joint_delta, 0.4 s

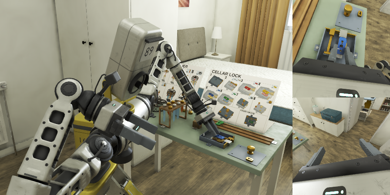R joints 48 88 39 139 -70 100 33, 252 -294 371, 90 13 -42, 24 -95 22, 110. L joints -3 134 -45 124 -122 -18 43, 370 410 44, 64 -26 -72, -38 -92 0, 23. Torso joints 233. Base. Camera 409 -784 652, -31 89 -34, 95 33 0

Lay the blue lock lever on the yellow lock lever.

L506476502500507523484492
